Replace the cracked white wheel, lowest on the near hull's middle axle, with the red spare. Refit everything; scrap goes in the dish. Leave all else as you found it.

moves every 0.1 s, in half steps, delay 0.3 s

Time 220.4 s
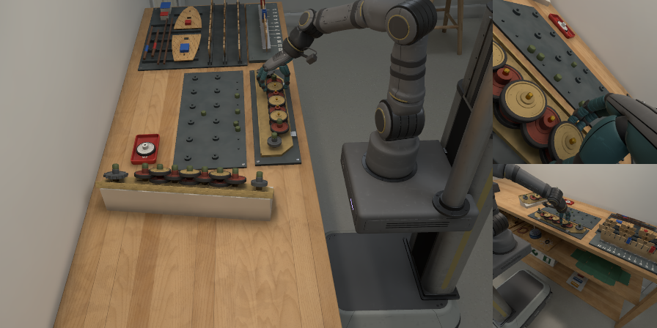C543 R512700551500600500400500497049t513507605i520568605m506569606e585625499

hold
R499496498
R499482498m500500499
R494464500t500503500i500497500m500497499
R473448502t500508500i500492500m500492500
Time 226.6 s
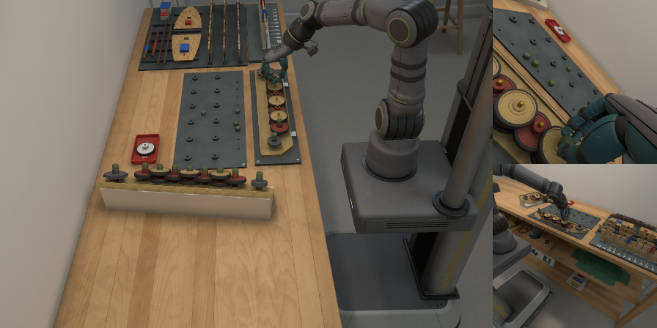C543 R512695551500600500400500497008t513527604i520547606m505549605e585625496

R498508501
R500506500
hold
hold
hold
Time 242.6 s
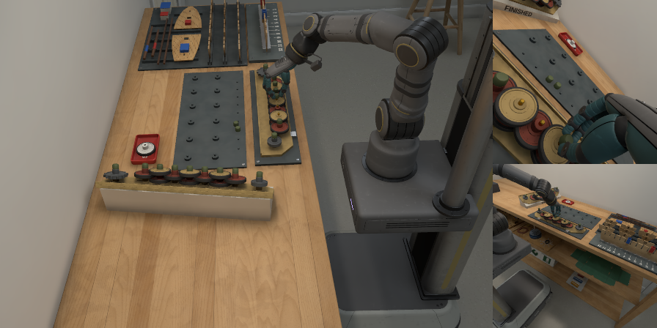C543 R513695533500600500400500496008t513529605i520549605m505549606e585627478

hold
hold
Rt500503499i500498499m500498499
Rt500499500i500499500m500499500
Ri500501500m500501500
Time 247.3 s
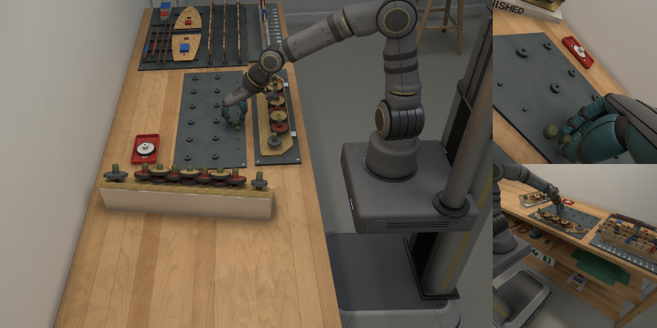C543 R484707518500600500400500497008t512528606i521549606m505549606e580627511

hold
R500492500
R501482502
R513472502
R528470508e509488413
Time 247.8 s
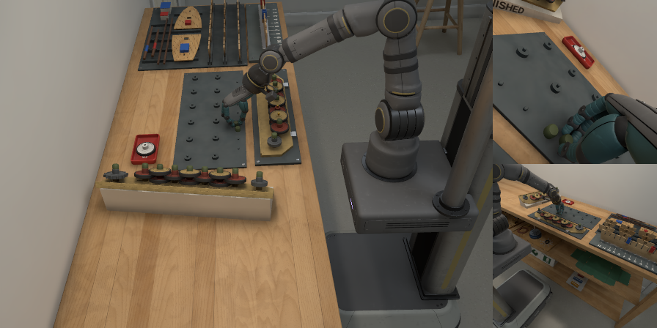C543 R484707518500600500400500497008t512528605i521549606m506549605e580627511

R536476508e497492374
R542474509
R561468513
R585456516
R601454519
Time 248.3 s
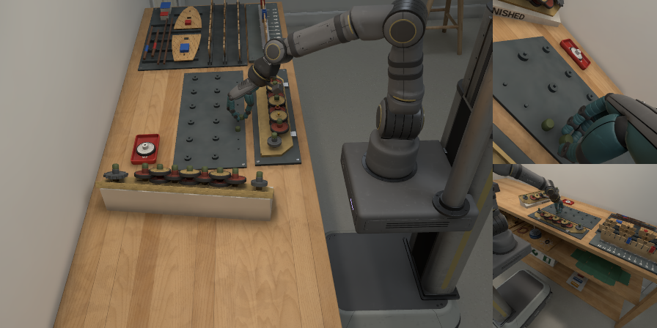C543 R489702519501600500400501497008t512528605i521549606m506549605e582625498

R601462519e529524414
R582482516
R560498512
R535506507
hold
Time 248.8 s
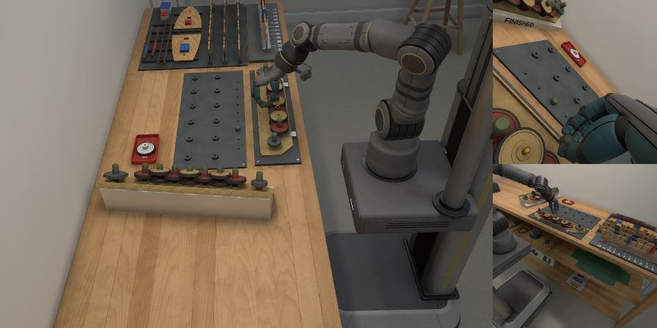C543 R507694523499600500400499497008t512528605i521549606m506549605e586629474

hold
hold
hold
R500502503
hold
R500506503
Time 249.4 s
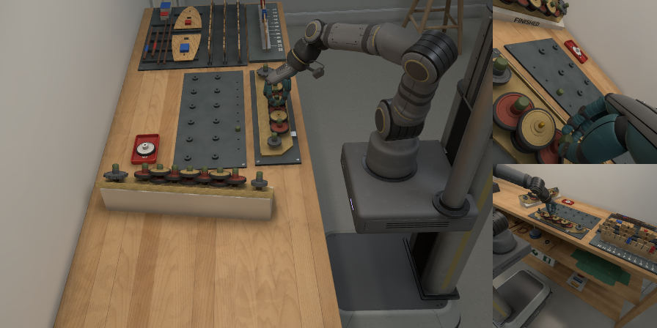C543 R513694524500600500400500497008t512528605i521549606m506549605e588630469

R500508503
R498510501
R498510501
hold
hold
hold
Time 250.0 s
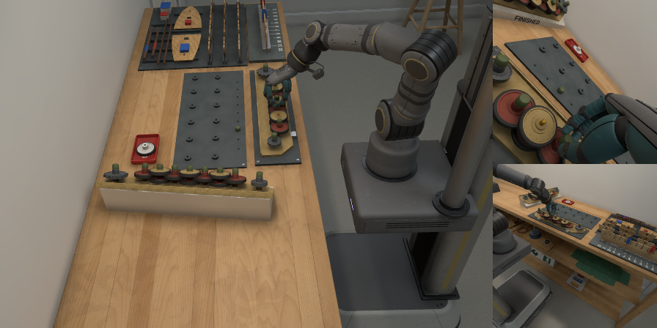C543 R514696524500600500400500497008t512529605i521549606m506549605e588630470

hold
Rt501504499i499498499m500499499
Rt500499500i500499500m500499500
Ri500501500m500501500
Rt500498500i500502500m500502500
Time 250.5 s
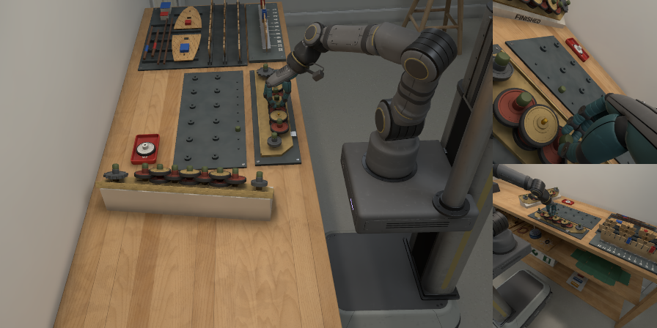C543 R514696524500600500400500497008t512528605i521549606m506549605e588630470

Rt500498500i500503500m500503500
Rt500497500i500503500m500503500
Rt500495500i500506500m500506500
Rt500496500
Ri499503500
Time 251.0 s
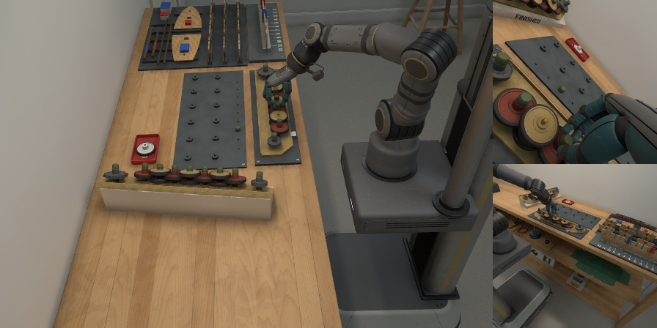C543 R514696524500600500400500497013t512526605i521552606m506551606e588630470

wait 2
Rt501500500
R498490501t501499500i500501500m500501500
R497474500
R478466493
R448476479e488498508
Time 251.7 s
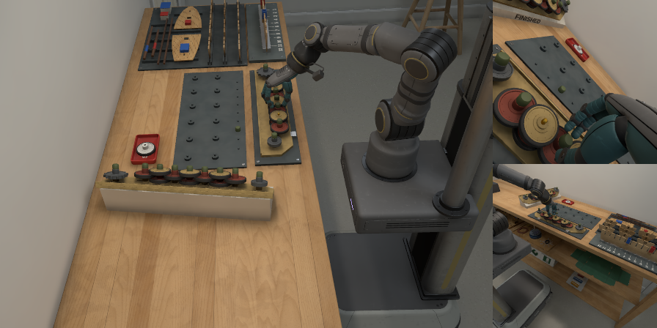C543 R514696524500600500400500497022t512522605i520557606m506557605e588630470

R419496467e480492525
R402520460e474486543
R399538460e470482560
R404550462e466482577
R417550466e469484580
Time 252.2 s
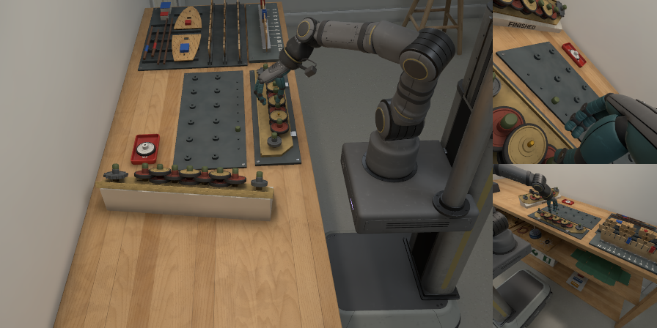C543 R507692521501600500400501497024t513521605i520557606m506558606e587630471

R438544474e474490570
R460528481e481494548
R479514491
hold
hold
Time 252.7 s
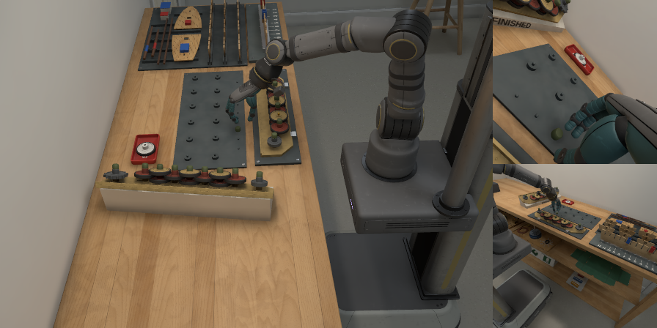C543 R487702513501600500400501497024t513521605i520558606m506558606e579626488

hold
hold
R498510501
R498518501
R498520501
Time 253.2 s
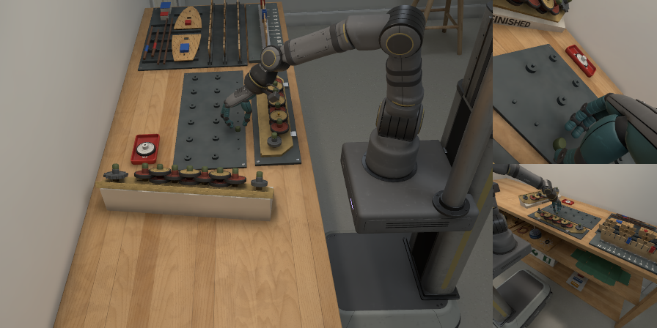C543 R486703512500600500400500497024t513521605i520558606m506558606e578626489

R498518501
hold
hold
hold
Rt500504500i500496500m500497500
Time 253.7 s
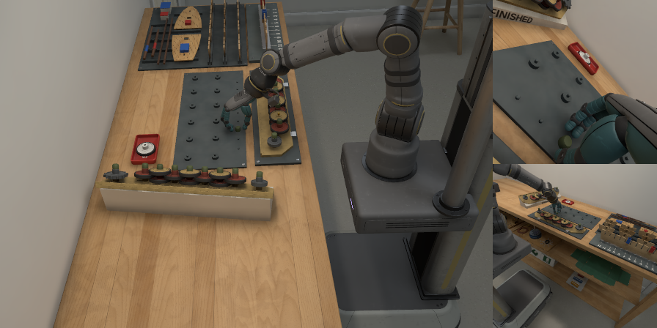C543 R485707512500600500400500497024t513521605i520558606m506558606e577626489

Rt500506500i500494500m500494500
Rt500506500i500494500
Rt500507500i500493500m500494500
Rt500508499i500494500m500494500
Rt500507499i500493499m500494499
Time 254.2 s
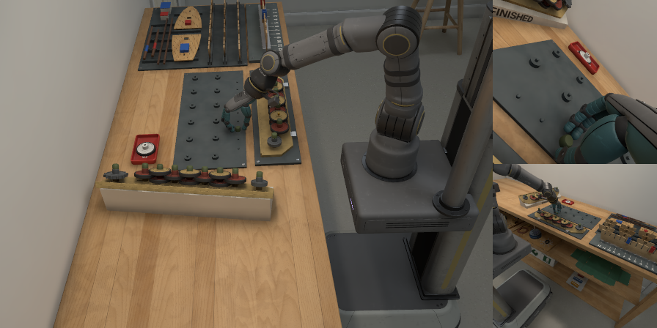C543 R486707512500600500400500497018t513523605i520554606m506554606e577626489

Rt500503499i500497499m500498499
Rt500507498i499497499m499498499
Rt500508498i499497499m499498499
hold
Ri499496499m500497499
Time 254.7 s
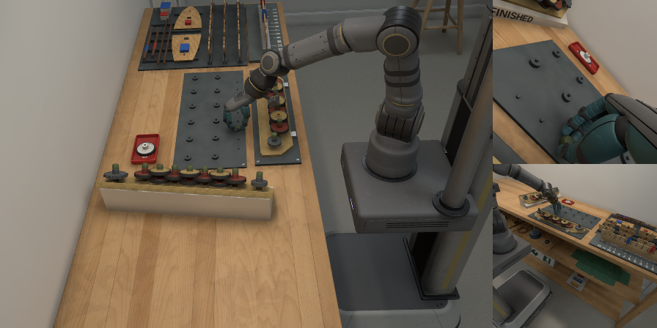C543 R485707512500600500400500497009t513527605i521548606m506549606e577626489

hold
hold
R498492501
R501482502
R513474502e525496505
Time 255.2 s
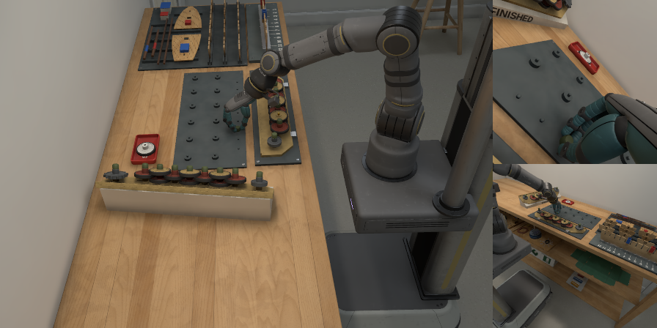C543 R485707512500600500400500497008t513528605i520548606m505549606e577626489

R527474503e531498487
R535472504e530502464
R546468505
R567460508
R590456509
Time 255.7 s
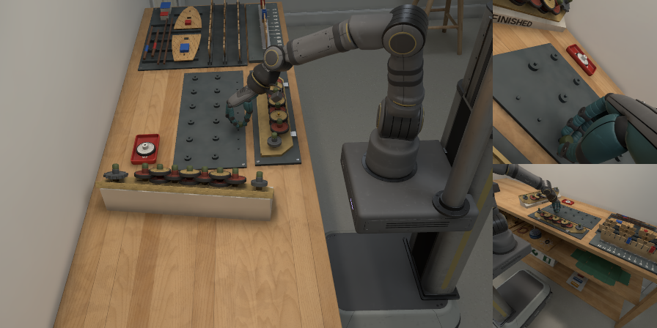C543 R488703512500600500400500497008t513528605i520548606m505549606e580626489

R601456510
R596468510
R576486508e531526444
R553500507
hold
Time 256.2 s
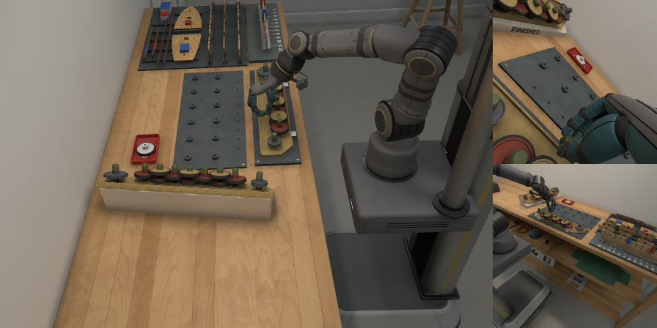C543 R505695514499600500400499497008t513528605i520548606m505549606e589629472

hold
hold
hold
R500502500
R501504502
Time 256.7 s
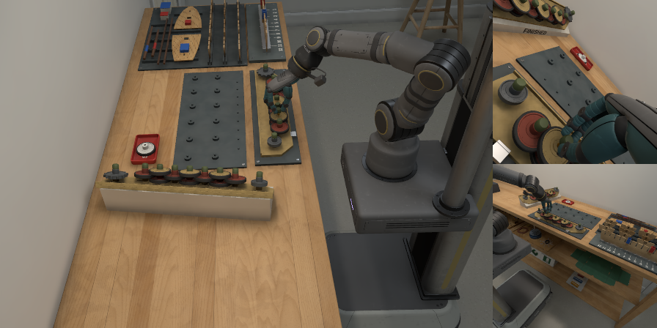C543 R514694515500600500400500497008t513528605i520548606m505549606e594633465

R501506502
R498508501
R498510501
R498510501
hold
hold
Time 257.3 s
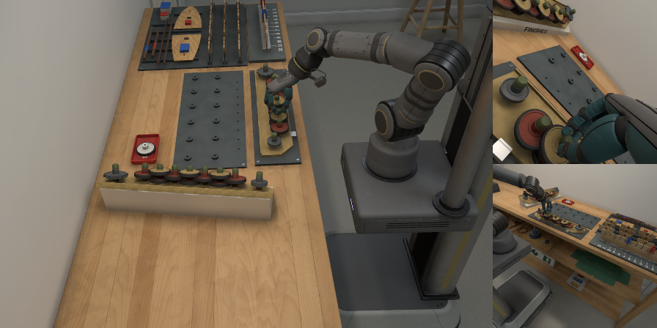C543 R514695515500600500400500497008t513528605i520548606m505549606e594633465

hold
hold
Rt501503499i499498499m500498499
Rt500499500i500499500m500499500
Ri500501500m500501500
Rt500499500i500502500m500502500
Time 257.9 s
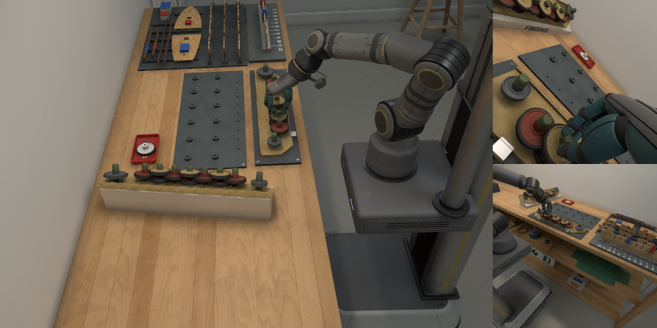C543 R514696515500600500400500497008t513528605i520548606m505549606e594633465

Rt500498500i500503500m500503500
Rt500497500i500503500m500504500
Rt500494500i500508500m500507500
Rt500496499i500506499m500505499
hold
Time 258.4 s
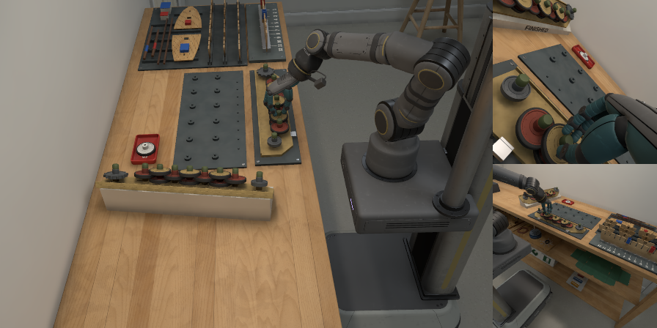C543 R514696515500600500400500497013t513526605i520551606m505551606e594633465

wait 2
Rt500501500
R500494500i500499500
R500482500
R500474500
R498474501
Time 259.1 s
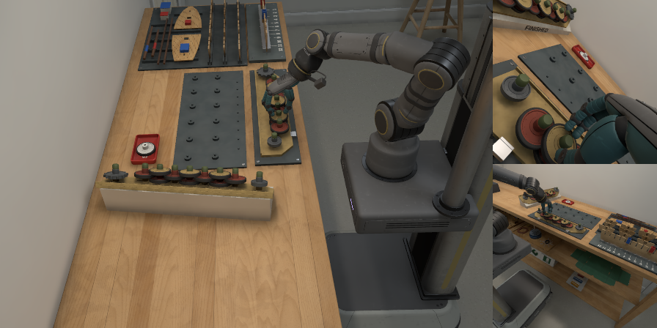C543 R514696515500600500400500497023t513521604i520557605m505557605e594633465

R507482505
R520492511
R526498515
R519500510
hold
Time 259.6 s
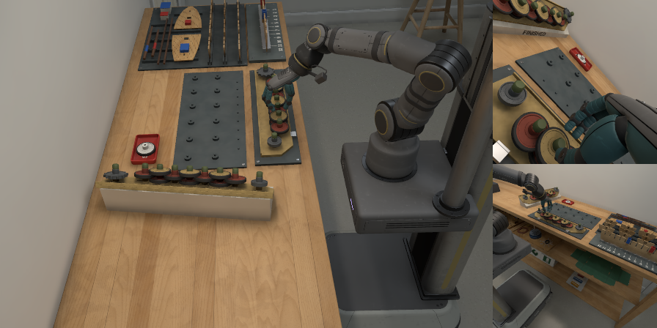C543 R514692515500600500400500497022t513522604i520556605m505557605e595633464

hold
hold
R498506501
R498512501
R498520501
R498524501e494498502
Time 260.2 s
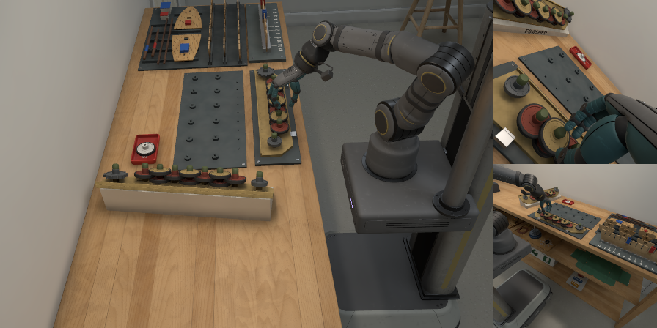C543 R518692517500600500400500497022t513522604i520556605m505557605e596634463

R498526501
R501530502
R501528502i500502501
R503524503
R503504503i499503502
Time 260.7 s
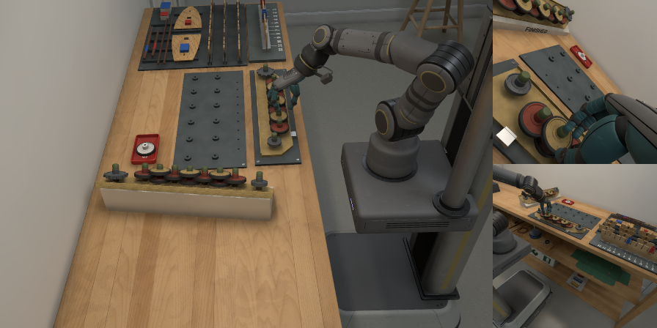C543 R518694517499600500400499497021t513522604i520555604m505557605e595633464

R504484507
R500480537i499504502
R498484565i500502501
R497498561i500499500e474476543
R499510535
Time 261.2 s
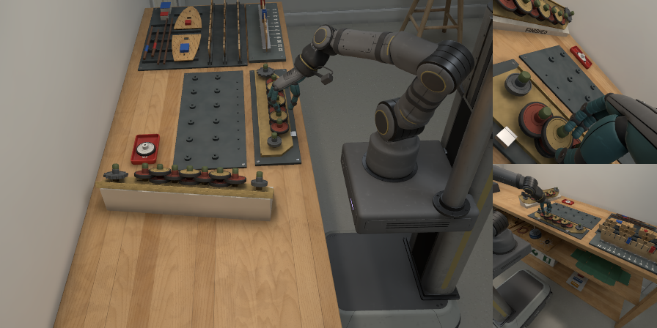C543 R518694517499600500400499497022t513522604i520556605m505557605e595633464

R498518510
R498524501
R498526501
R501532502i501501500
R501530502
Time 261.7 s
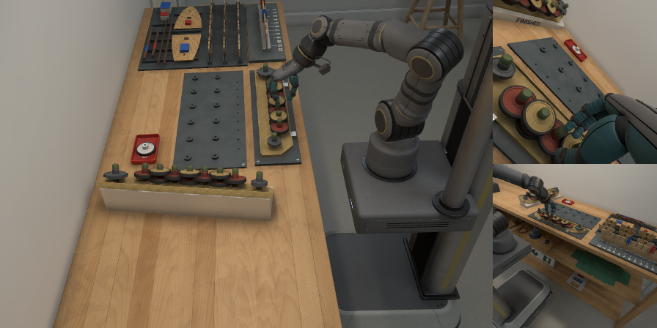C543 R518693526500600500400500497022t513522604i519557606m505557605e591630471

R503526500
R503504500
R502484506i500502502
R500480534i500502502
R498484562
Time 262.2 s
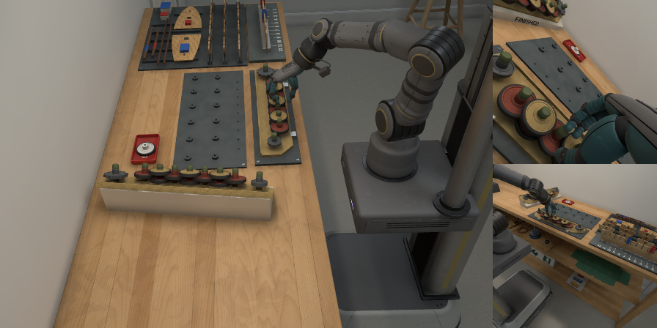C543 R517694526498600500400498497021t513522604i520555604m505557605e592629471

R498498559i500499500
R499510535
R499518511
R498524501e494498505
R498526501e493498504
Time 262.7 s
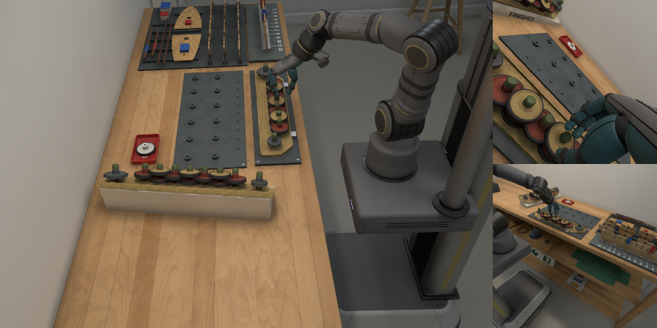C543 R517692534500600499400500497022t513522604i520558606m505557605e590628477

R500532500
hold
R501526502
R503506500i500502501
R502486506
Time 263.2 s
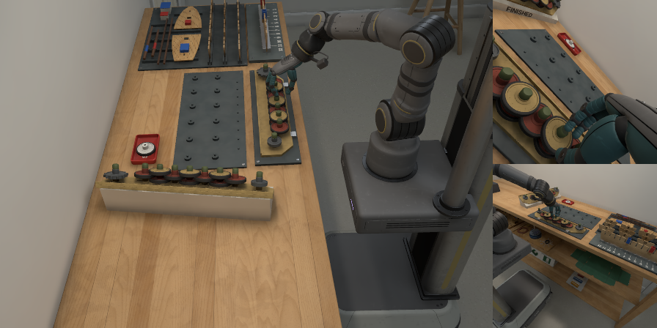C543 R517694535498600500400498497021t513522604i520555605m505557605e589627479

R500482537i500502501
R498484565i500501501
R498496559
R498508534i500499500
R498518510
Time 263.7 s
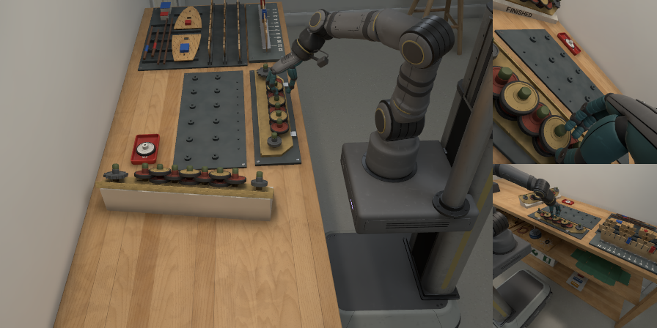C543 R517692538500600500400500497022t513522604i520557605m505557605e588626483

R498526501
R500528500
R501530502
R501530502
R501524502
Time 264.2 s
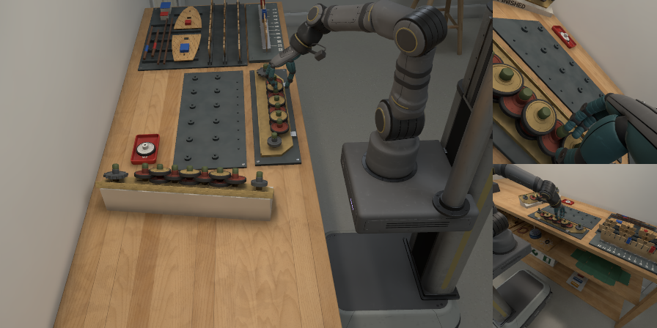C543 R517694544500600500400500497021t513522604i520556605m505557605e587625487

R501504502
R502486506i499502502
R500482534
R498484562
R498498559i500499499
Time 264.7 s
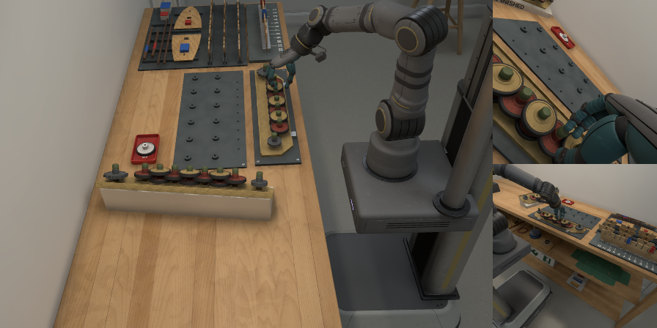C543 R517694544498600500400498497021t513522604i520556604m505557605e587625488

R499510535
R499518511
R498524501
R498526501
R500530500i500501501
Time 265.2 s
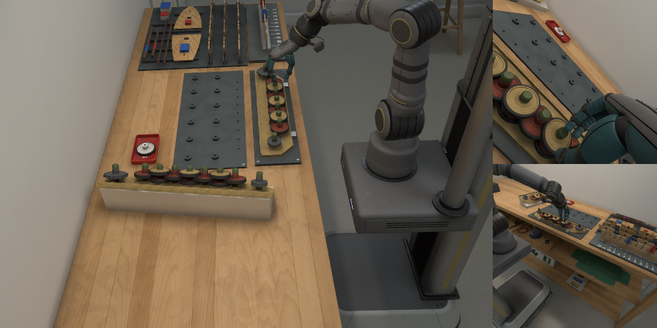C543 R517693553500600499400500497022t513522604i520557605m505557605e586625495

R500530500
R501522502i501503502
R501498502i501504503
R501472502i501505503
R500446503
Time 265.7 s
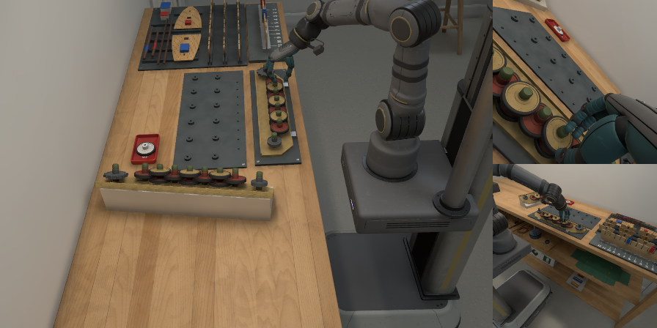C543 R516694553498600500400498497020t513522604i520554603m505557605e586625496

R500430506i500501500
R500448506i500499499
R498472504
R498492501i500499499
hold
